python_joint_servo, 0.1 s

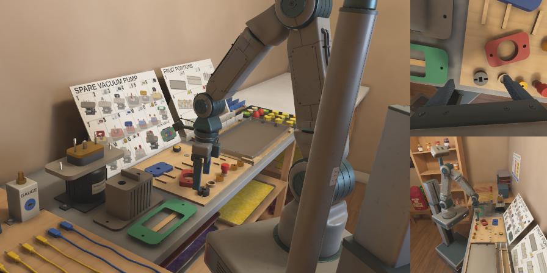R joints -12 13 11 134 -4 32 -23, 381 131 62, 0 1 -100, 76 -65 0, 100. Torso joints 448. Base. Camera -482 594 563, 82 -44 -35, -44 -89 9
arm.servo_j([-0.211, 0.235, 0.188, 2.339, -0.070, 0.565, -0.405])
arm.gripper.move(0.100)
torso.move(0.448)
base.move(0.000, 0.000, 0.000)

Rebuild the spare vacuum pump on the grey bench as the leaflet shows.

arm.servo_j([-0.197, 0.259, 0.180, 2.366, -0.081, 0.515, -0.427])
